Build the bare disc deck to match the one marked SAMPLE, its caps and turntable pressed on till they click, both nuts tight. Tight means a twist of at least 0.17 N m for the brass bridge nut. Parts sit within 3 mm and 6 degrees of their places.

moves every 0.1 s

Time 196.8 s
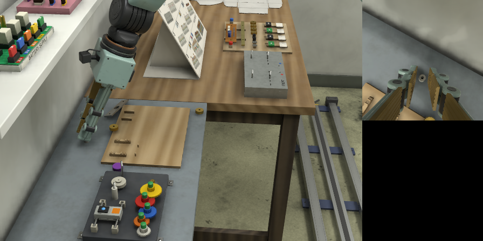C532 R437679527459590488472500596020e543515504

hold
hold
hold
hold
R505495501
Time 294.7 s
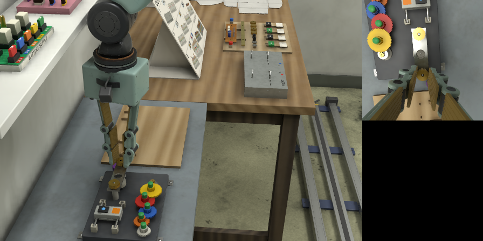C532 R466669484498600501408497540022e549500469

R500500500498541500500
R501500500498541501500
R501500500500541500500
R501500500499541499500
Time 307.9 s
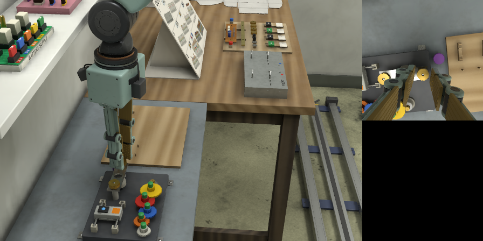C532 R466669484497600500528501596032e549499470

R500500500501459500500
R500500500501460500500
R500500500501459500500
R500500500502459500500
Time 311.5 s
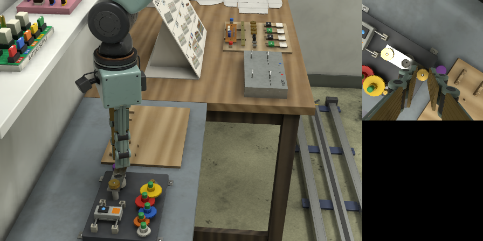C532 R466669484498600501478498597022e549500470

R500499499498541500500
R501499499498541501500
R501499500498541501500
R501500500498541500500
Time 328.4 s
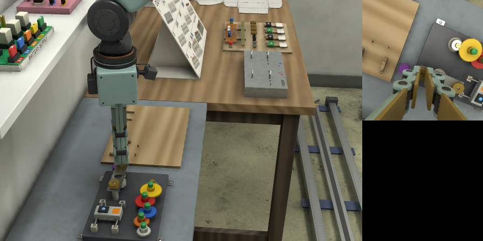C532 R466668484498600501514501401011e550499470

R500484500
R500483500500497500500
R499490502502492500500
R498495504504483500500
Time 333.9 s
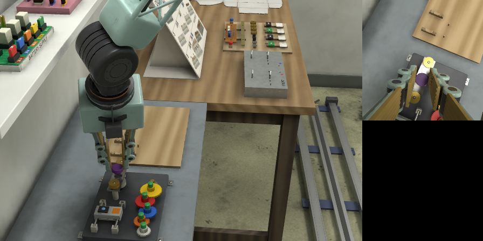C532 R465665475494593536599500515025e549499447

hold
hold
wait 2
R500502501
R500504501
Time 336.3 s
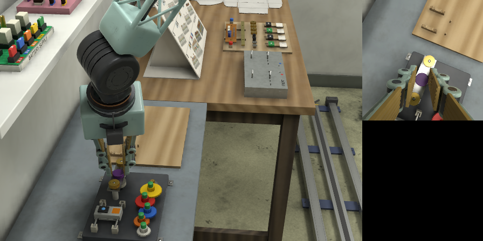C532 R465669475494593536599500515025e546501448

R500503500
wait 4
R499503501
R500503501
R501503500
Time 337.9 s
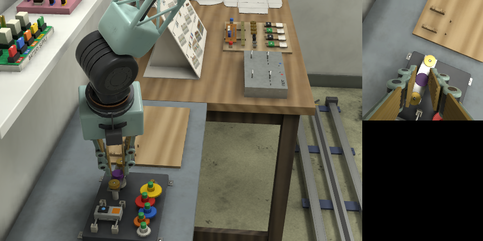C532 R464669475495593536599500515025e546501447

R499503502
R499503503
R500503504
R501503504
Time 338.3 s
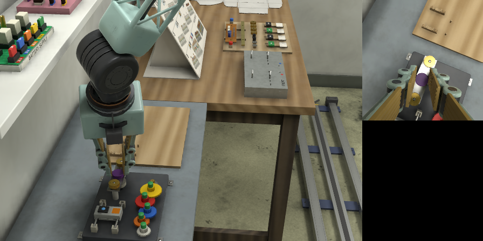C532 R464669475494593536599500515025e546501448

hold
R502503503
hold
R504503503
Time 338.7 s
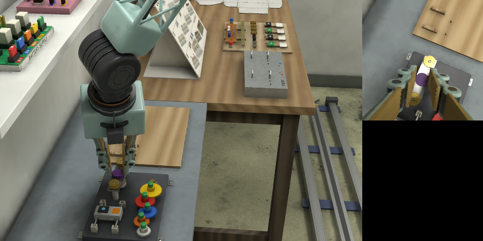C532 R465669475493593536599501516025e547501448

hold
R504504502
R502504501
R501503500
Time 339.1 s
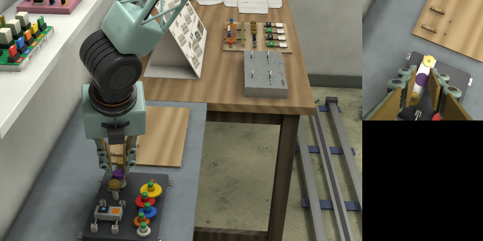C532 R465669475493593536599501515025e547500448

R500503499501499499500
R499503499
hold
R498503500
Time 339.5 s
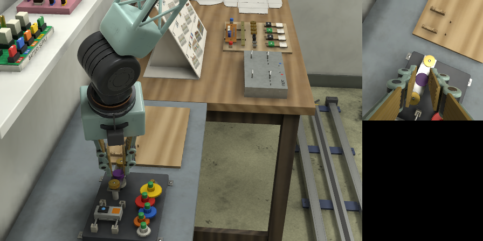C532 R465669475494593537599500516025e546501447

hold
R499503500500499500500
R500503500
R501503499
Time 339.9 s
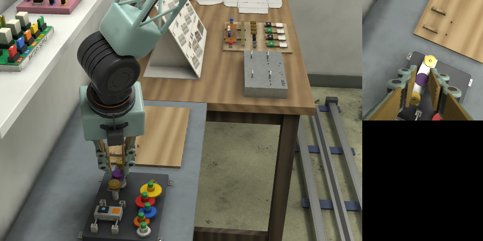C532 R464669475493593537599500517025e546501447

R500503498
hold
hold
R499503498
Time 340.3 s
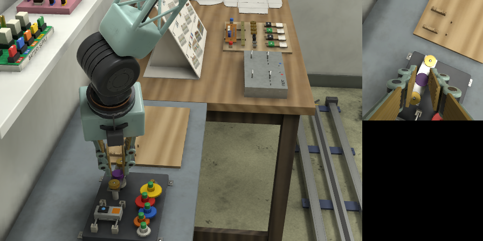C532 R464669474494593537599500517025e546501447

R498503497
R497503497
hold
R498503499
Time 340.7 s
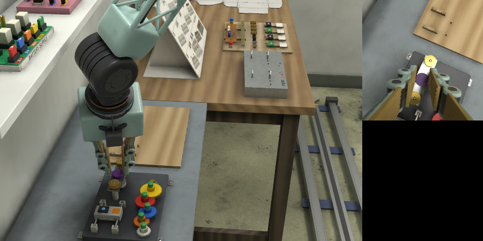C532 R464669474494593538599499517025e546501447

R499503501500500501500
R499503501501500500500
R499502501502500499500
R497501500
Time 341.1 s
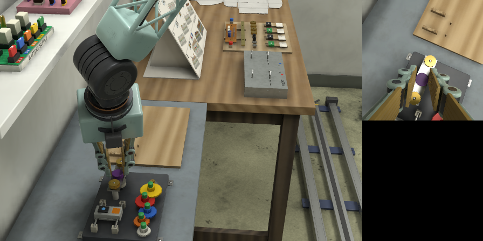C532 R464669474495592539599498517025e545502446

R496500501
R496499502
R496500503
R496502503
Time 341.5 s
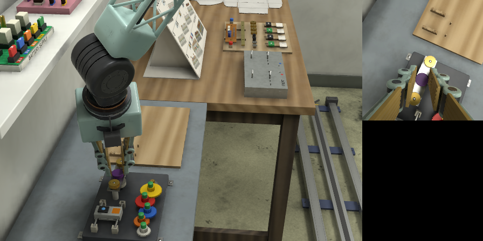C532 R464669475496592539598497517025e545502446

R495503502
R496504502
R497503501
R499503501
R501503500
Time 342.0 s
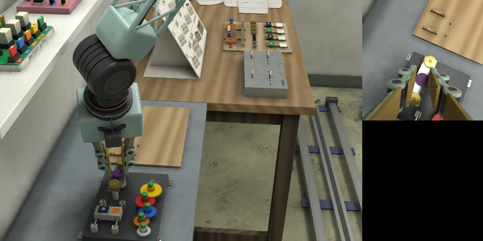C532 R464669475495592539599498517025e545502446

R502503500
R503503500
R503503500
hold
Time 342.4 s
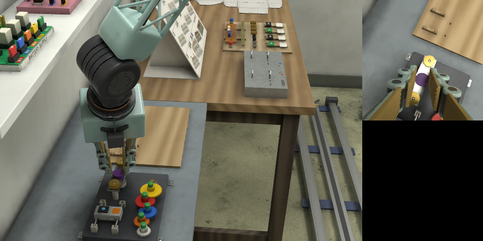C532 R465669475494592539599499517025e546501446

hold
R501503501500499499500
hold
R502503502
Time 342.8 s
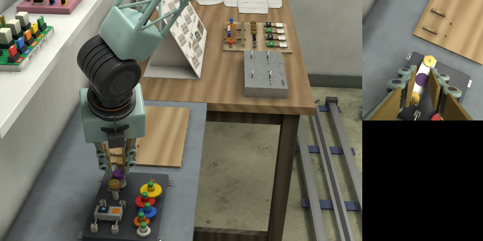C532 R465669475493592539598499518025e546501446

R503503503
hold
R503503503
R504503504
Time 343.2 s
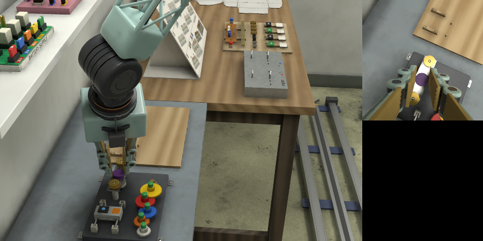C532 R465669475493592539598500518025e546501446

R505503505
hold
R503504503501501499500
R501505502500501500500
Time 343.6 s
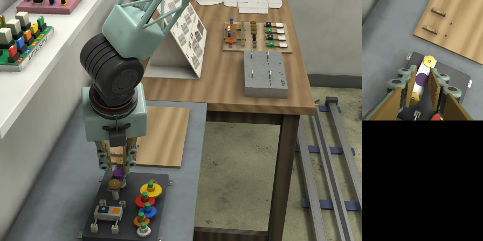C532 R465669475492592538598501518025e547501447

R500505501500500501500
R500505502499500501500
R500504502500500501500
hold
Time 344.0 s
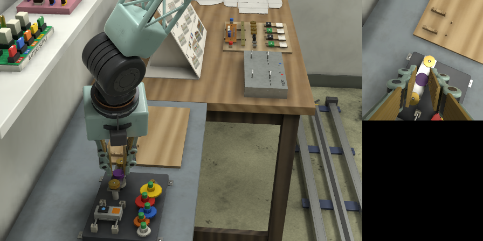C532 R465669475492592537598502518025e547500447

R500503502
hold
hold
hold
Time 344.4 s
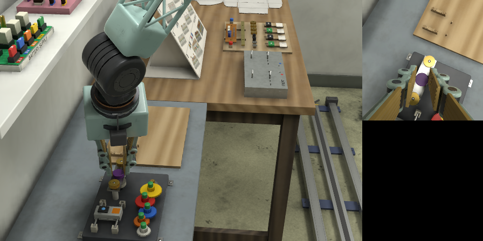C532 R465669475491592537598502518025e547500447

R502501502
R503500503
R504500503
R505501502
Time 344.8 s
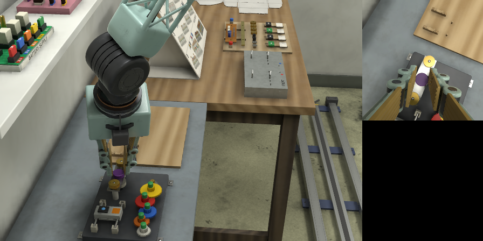C532 R465669475490592537598504518025e548499447

R505502502
R505504502
R505505502
R504505502
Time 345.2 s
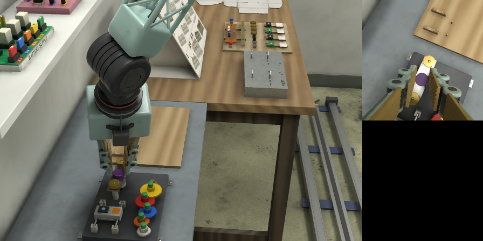C532 R465669475489592537598504518025e548499447

R502504501
R500504501
R498504501
R497504501
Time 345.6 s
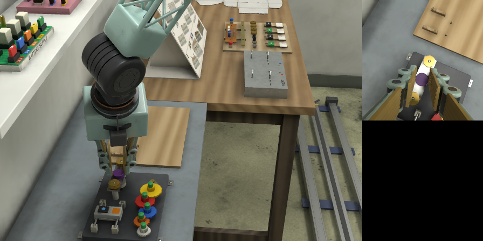C532 R465669475492592538598502517025e547500447

R497503500
hold
R499503500
R500503500499501501500
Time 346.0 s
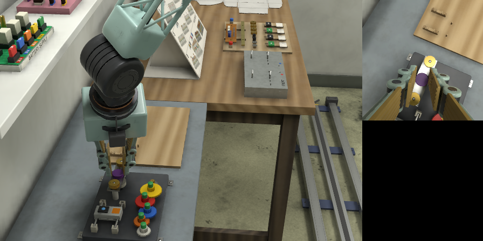C532 R465669475492592538598501517025e547501447

hold
R499502499
R500503498
hold
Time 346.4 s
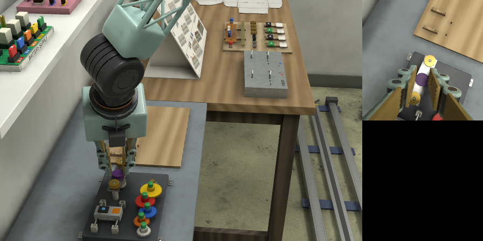C532 R465669474492592538599502517025e547500446

R500503498
R500503497
hold
R500502496
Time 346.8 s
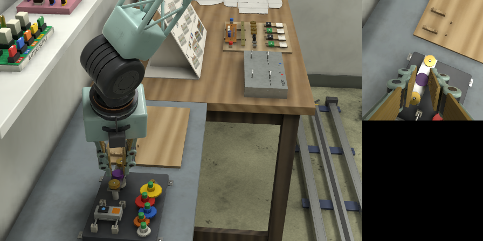C532 R465669474492592539599502516025e547501446

hold
R500501497
R500500499498499500500
R500499501
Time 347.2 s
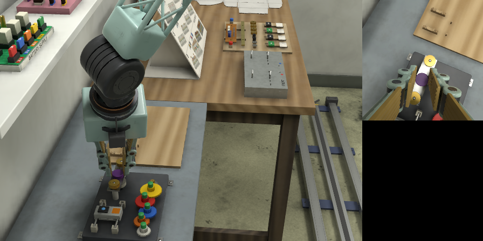C532 R465669474492592538599502517025e547500446

R500500502
R500501502
R500503502
hold
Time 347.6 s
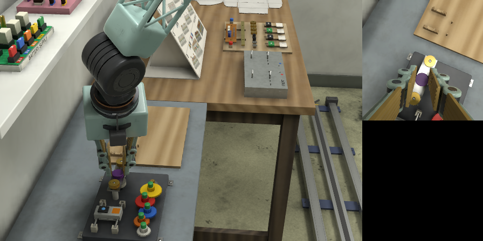C532 R465669475491593537598502517025e547500447

R499504501
R500503501
R500503500
hold
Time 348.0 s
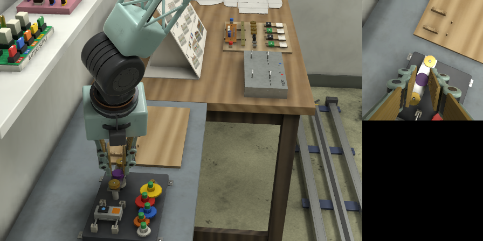C532 R465669475491592537598502517025e547500447

R500503500
hold
R499503500
R498503500
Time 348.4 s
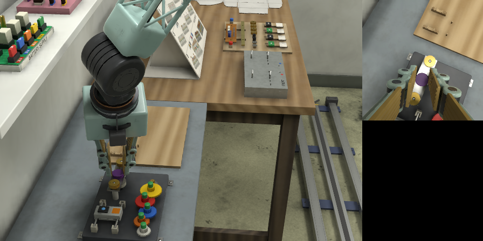C532 R465669475491592537598502517025e547500447

hold
R497503499
R496503500
R495503500
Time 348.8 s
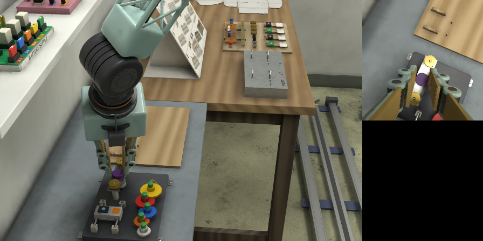C532 R464669475492592537598501517025e547501447

R494503500
hold
R496502500
R498502500
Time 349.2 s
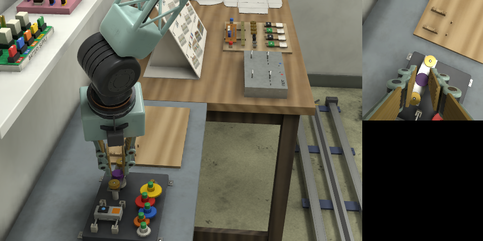C532 R464669475493593537599500517025e546501447

R500502501
R502502501
R503503501
R503503501500499500500
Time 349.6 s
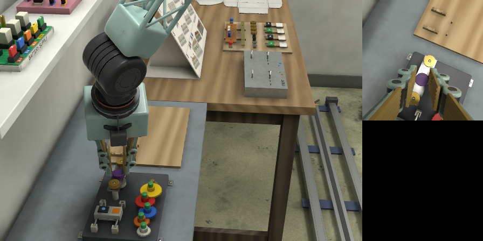C532 R465669475491592537598503517025e548500447

hold
hold
R501503501
hold
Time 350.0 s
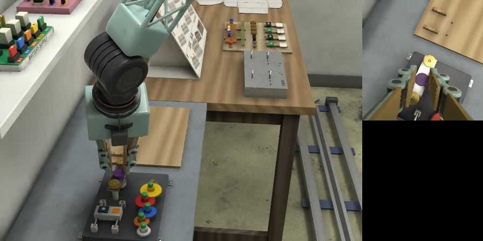C532 R465669475491593537598503518025e548500447

R501503502501499500500
R500503503
hold
R500503503
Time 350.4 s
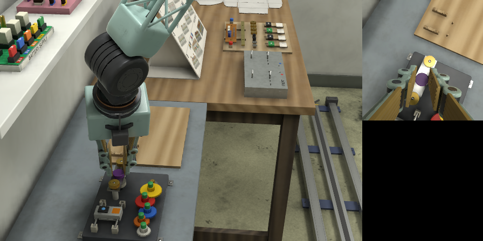C532 R465669475491592537598502519025e548500447

R500503504
R500503505
R500504506
R500503506
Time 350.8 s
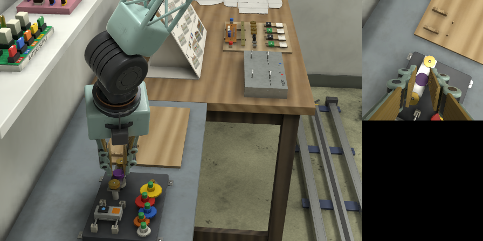C532 R465669475490593536598503519025e548500448

R500502505
R500501503
R501500500
R501501499
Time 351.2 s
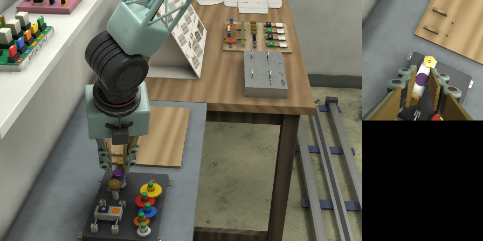C532 R465669475490593536598503519025e548499447

R501502499
R501504499
hold
R500504500
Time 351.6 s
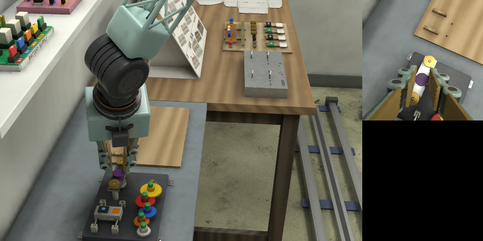C532 R465669475490592538598503519025e548500447

hold
R499503501
R499503501499499500500
R500503501
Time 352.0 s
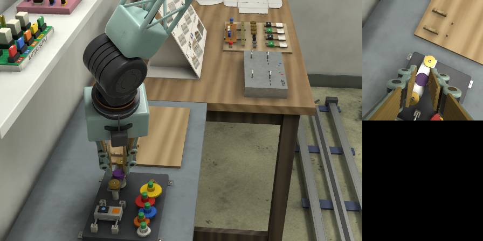C532 R465669475491592538598502519025e547500447

hold
R501503501
R502503502
R503503502
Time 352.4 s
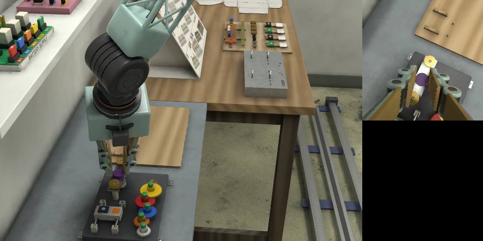C532 R465669475490592537598503520025e548500447

hold
R504503501
hold
hold
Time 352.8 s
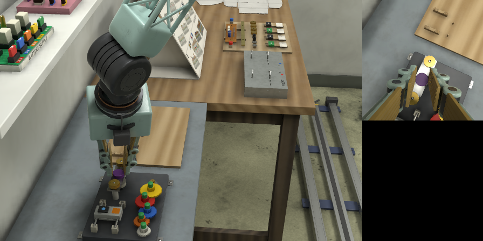C532 R465669475489592537598504520025e549499447

R500500500500500500510
R500500500500500500509
hold
hold
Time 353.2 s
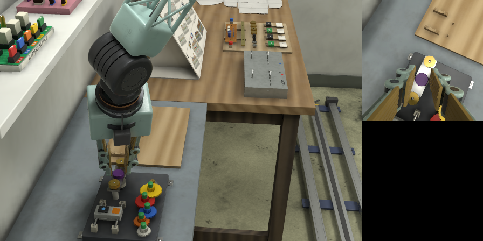C532 R465669475489592537598504520034e549499447

hold
hold
R501497500500500499500
R503491501
